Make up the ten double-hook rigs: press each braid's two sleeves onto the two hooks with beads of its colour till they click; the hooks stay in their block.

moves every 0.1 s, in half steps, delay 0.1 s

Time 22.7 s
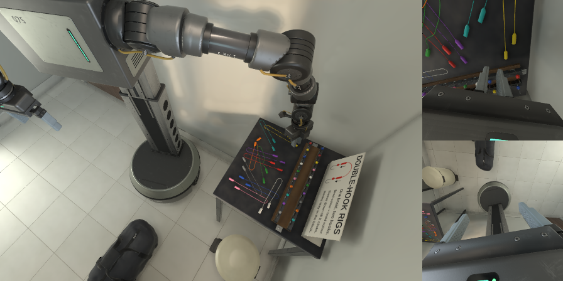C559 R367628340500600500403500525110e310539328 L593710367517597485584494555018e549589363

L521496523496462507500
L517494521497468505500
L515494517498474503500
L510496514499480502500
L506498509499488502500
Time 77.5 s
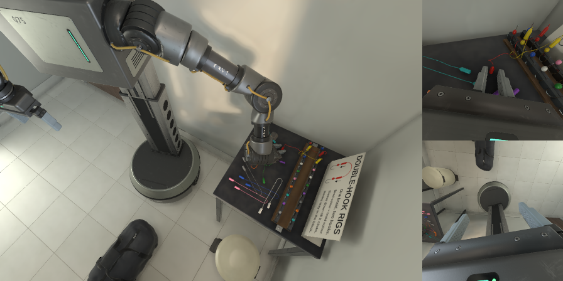C559 R367628340500600500403500525110e310539328 L581723367576554536543500410023e538626366

hold
hold
L500500500
hold
hold
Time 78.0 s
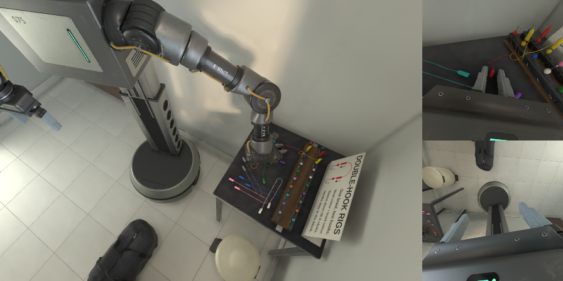C559 R367628340500600500403500525110e310539328 L582724367577553535542499409023e537627366

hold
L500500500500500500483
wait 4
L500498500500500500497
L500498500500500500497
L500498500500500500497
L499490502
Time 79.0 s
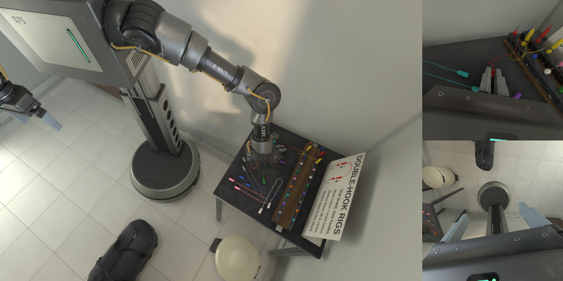C559 R367628340500600500403500525110e310539328 L582724367577553536542499409008e537627366

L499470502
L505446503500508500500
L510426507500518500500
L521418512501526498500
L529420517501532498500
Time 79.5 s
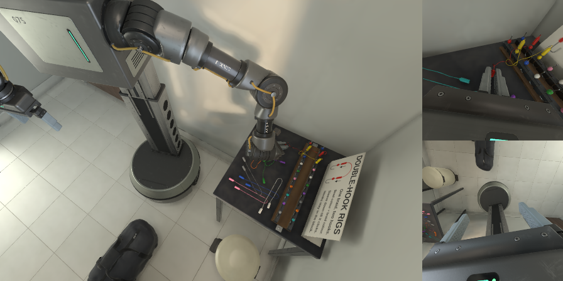C559 R367628340500600500403500525110e310539328 L583715368579553531537499407009e542618367

L542434520502534501500
L552454520502536501500
L564474516502536501500
L572490511500538500500
L580504503499536502500
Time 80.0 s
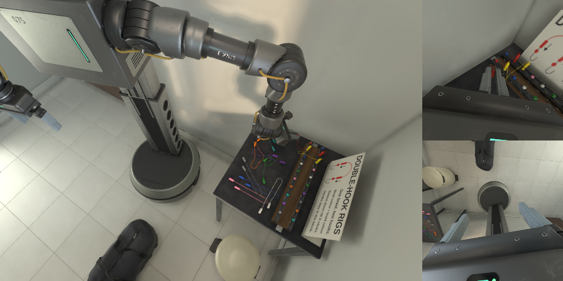C559 R367628340500600500403500525110e310539328 L594701372585553509510500401008e548597363

L581514494499534502500
L574518486499528502500
L555518486500518500500
L534514489
L516508494
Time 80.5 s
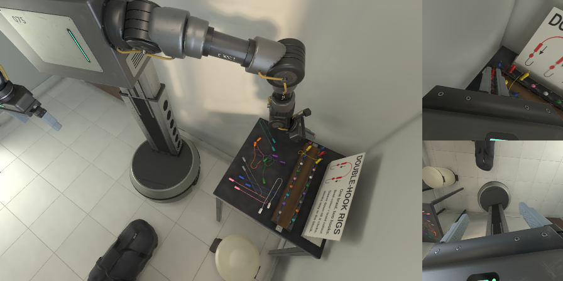C559 R367628340500600500403500525110e310539328 L612703371584553488486501401008e548599368

hold
hold
hold
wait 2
L500502500
L500506500
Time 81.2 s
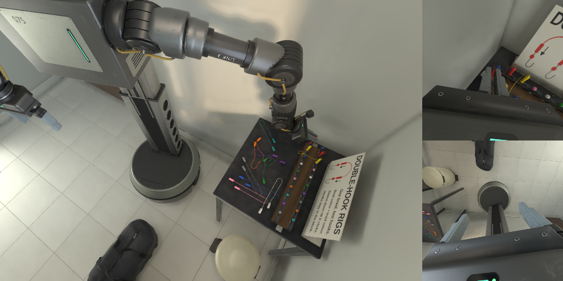C559 R367628340500600500403500525110e310539328 L614704370584553488485501401008e548600369

L499510502
L499512502
L497512501500502500500
L498512499
L500512500
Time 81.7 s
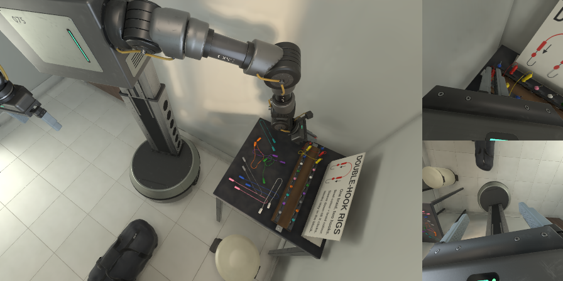C559 R367628340500600500403500525110e310539328 L614707370584553487485500401008e548603370

L500512500
L499514502
L499516502
L499518502
L498518499
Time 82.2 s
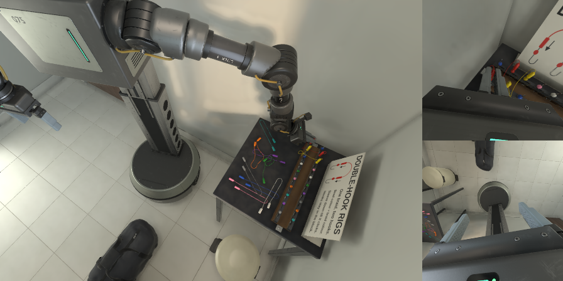C559 R367628340500600500403500525110e310539328 L614709370584552487484501401008e547606372

L498520499
L500518500
hold
L497512501
L498508499
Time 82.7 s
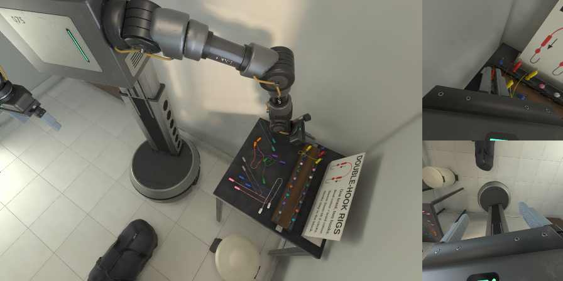C559 R367628340500600500403500525110e310539328 L614711370585551487484501401008e546608373

L498502499
L498498499
L498498499
hold
hold
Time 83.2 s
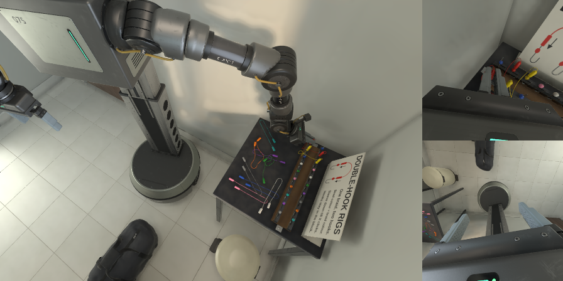C559 R367628340500600500403500525110e310539328 L614711370584553487484501401008e547607372

hold
hold
L500500500500500500510
hold
hold
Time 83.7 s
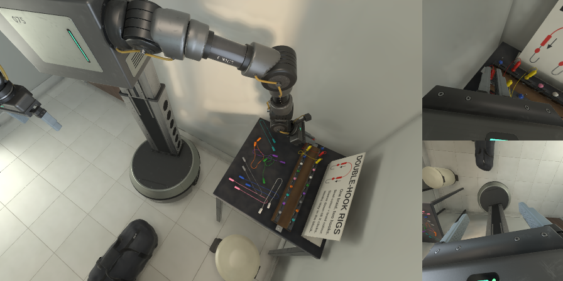C559 R367628340500600500403500525110e310539328 L613710370584553487484500401017e547607372

hold
L497496501499498502500
L491494503501492506500
L483490503502486511500
L477488502501478517500
L474484500500472522500
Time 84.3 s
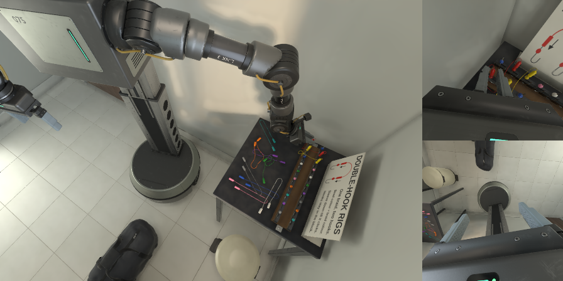C559 R367628340500600500403500525110e310539328 L612710371583556491489501401018e548604370

L471482500500466526500
L469482499500464526500
L469482496498464528500
L468484493497464527500
L468484491495466526500
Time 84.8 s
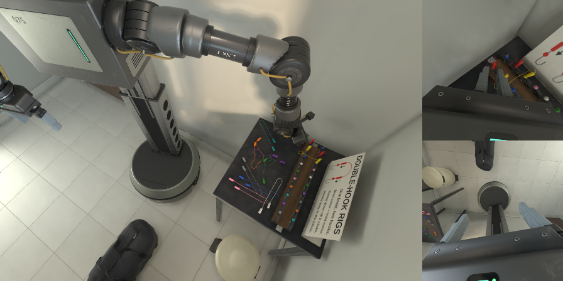C559 R367628340500600500403500525110e310539328 L605706370570571510515500401018e549592361

L464484488492464526500
L463484483491464525500
L461486479491464525500
L459488475488466526500
L458488472486466524500
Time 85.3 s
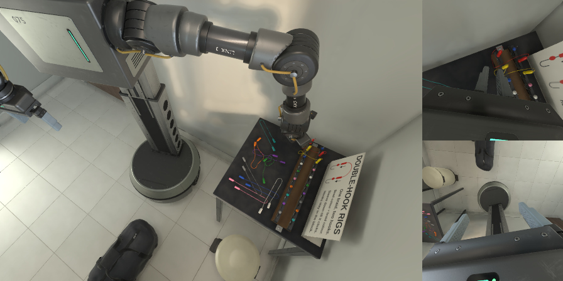C559 R367628340500600500403500525110e310539328 L597702367549584523543500410018e548582354

L457490471486466524500
L454492467486466522500
L454494465484466521500
L451496458482466519500
L450498460481466518500
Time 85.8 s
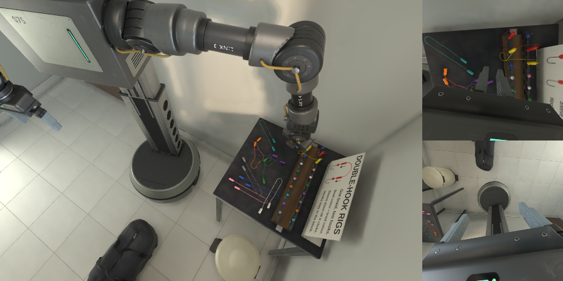C559 R367628340500600500403500525110e310539328 L586700359525594522567500425018e547575350

L449500457479466517500
L449500454479466517500
L450502452477466516500
L450504452478466514500
L451506451477466513500
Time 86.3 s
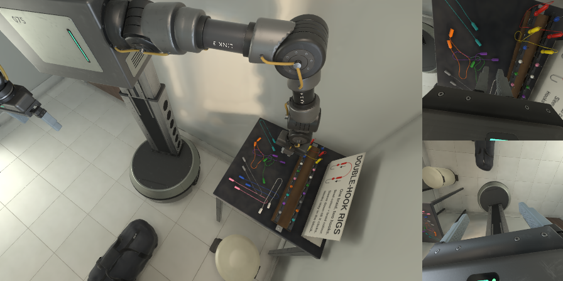C559 R367628340500600500403500525110e310539328 L574700349507599510585500447018e546572349

L454508450475466512500
L453510452475466510500
L456512454473466508500
L458514458474466507500
L463516461472466506500
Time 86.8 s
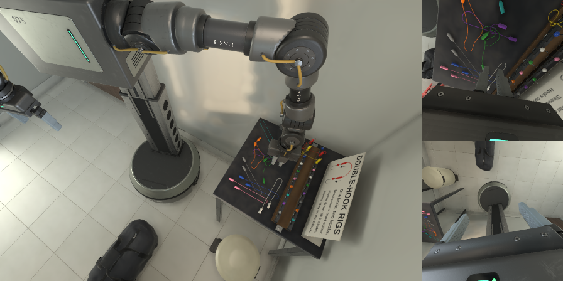C559 R367628340500600500403500525110e310539328 L563702337497599490596500474018e547572351

L467516466473466504500
L474514471474468502500
L478514478480472501500
L485516483486480500500
L489516488490490501500
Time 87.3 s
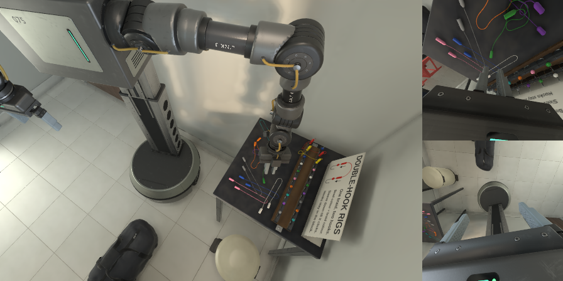C559 R367628340500600500403500525110e310539328 L556706329500595469600500501018e548577353

L494510494496496499500
hold
hold
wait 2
L500516500
L501532498
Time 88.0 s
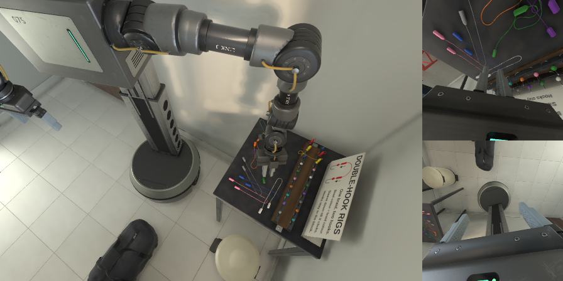C559 R367628340500600500403500525110e310539328 L554708328502594466600500506018e548580354

L498550499
L501554498500502500500
L500554500
L501548498
L498540499
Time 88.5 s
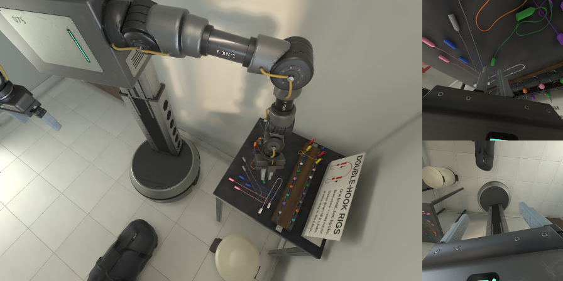C559 R367628340500600500403500525110e310539328 L554719328501594466600501505018e548591358

L500532500
L500520500
L500512500
hold
hold
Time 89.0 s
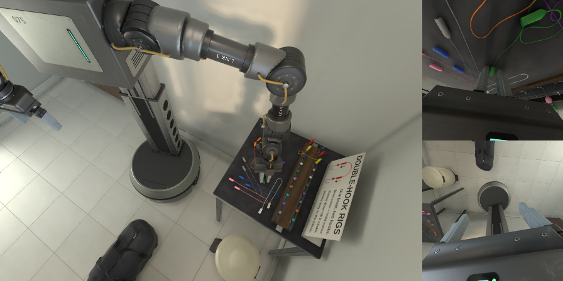C559 R367628340500600500403500525110e310539328 L554726327501594466600500505018e547598360

hold
L499502502500500500488
hold
hold
hold
hold
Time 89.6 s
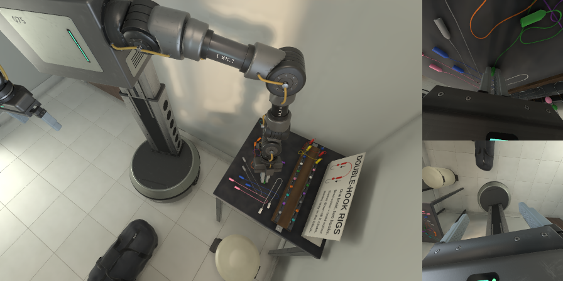C559 R367628340500600500403500525110e310539328 L554726327502594465600500505008e547598360

hold
L499502502500500500497
hold
L499498502
L499482502502502501500
L501464503500506500500
L502450504500518500500
L501446510500530500500
L502442511500538500500
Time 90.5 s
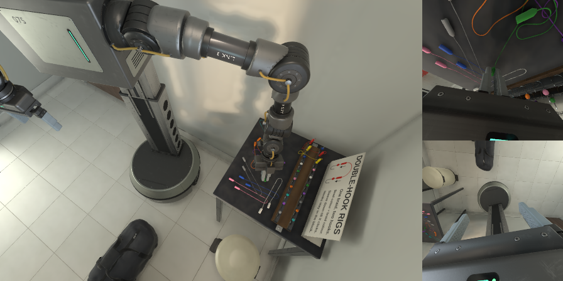C559 R367628340500600500403500525110e310539328 L554720328500594466600500500008e548593359

L502440516500540500500
L502436518500540500500
L503434521500540500500
L503434524500540500500
L503432524502542501500
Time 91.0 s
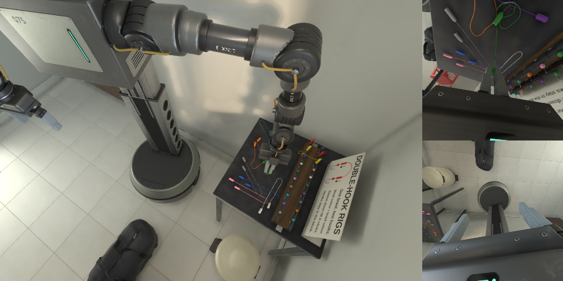C559 R367628340500600500403500525110e310539328 L555706332490594468595499468008e548579354

L504428527502542501500
L503428528500542500500
L502428530500540500500
L503428531500540500500
L505426529500540500500e483458475
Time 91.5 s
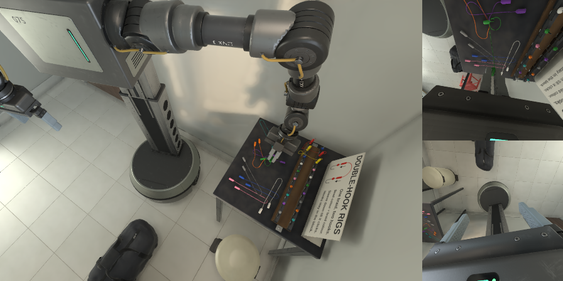C559 R367628340500600500403500525110e310539328 L556688338480594474578500438008e545565349

L503426531500542500500e482460473
L503426531500540500500e481460475
L503426531500540500500e481462478
L503426531502540501500
L503426531502542501500
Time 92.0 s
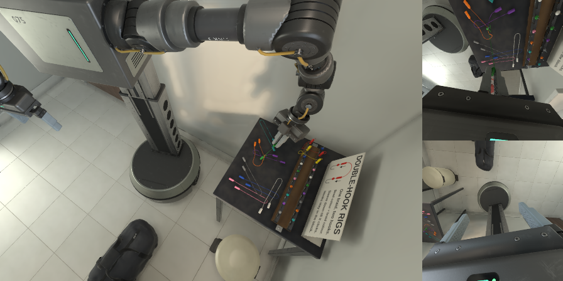C559 R367628340500600500403500525110e310539328 L557670345473594482553499415008e540554342

L505426529500542500500
L504426527500540500500
L502426526500540500500
L502426523502540501500
L502428523500540500500e476474479
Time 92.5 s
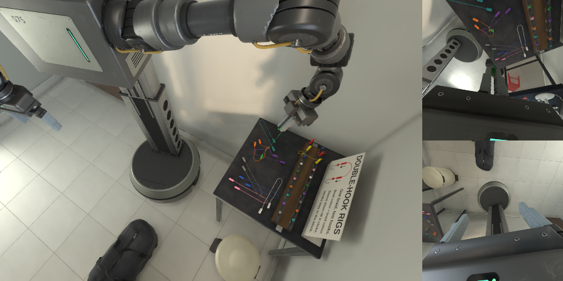C559 R367628340500600500403500525110e310539328 L558652352469595493521500402008e535545338

L502430518500542500500
L502430516500542500500
L501432513500540500500
L501442510500534500500
L500452507500530500500
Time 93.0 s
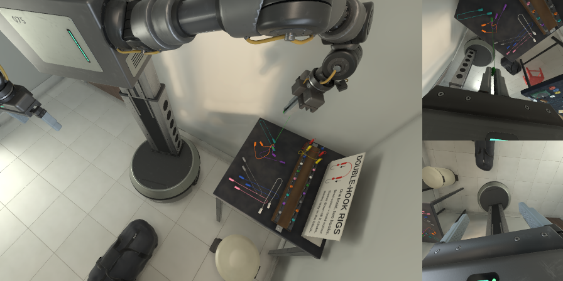C559 R367628340500600500403500525110e310539328 L559635356468595504487500401008e528538333

L501464503502522501500
L500474500502516501500
hold
L500494500499504502500
hold
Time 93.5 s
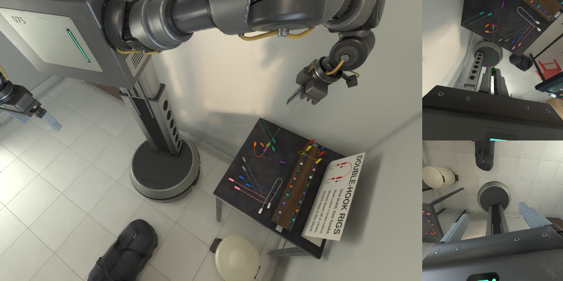C559 R367628340500600500403500525110e310539328 L559627357469595510470500405008e524534330

hold
L499500502
hold
hold
hold
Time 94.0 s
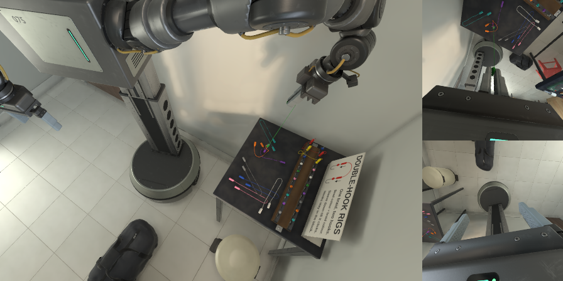C559 R367628340500600500403500525110e310539328 L559627357469595510469500405008e525534330

hold
hold
hold
hold
hold
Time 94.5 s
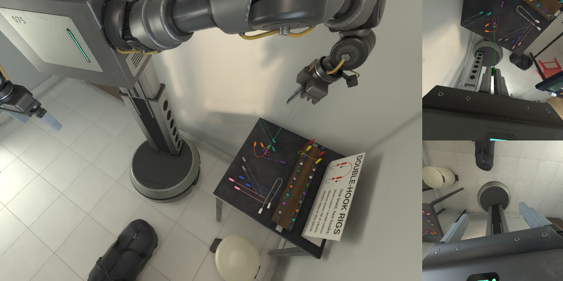C559 R367628340500600500403500525110e310539328 L559627357469595510469500405008e525534330

hold
hold
hold
hold
hold
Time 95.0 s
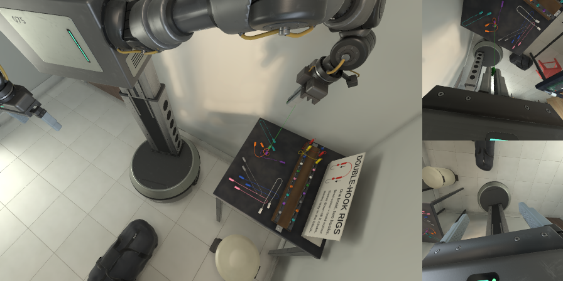C559 R367628340500600500403500525110e310539328 L559627357469595510469500405008e525534330

hold
hold
hold
hold
hold
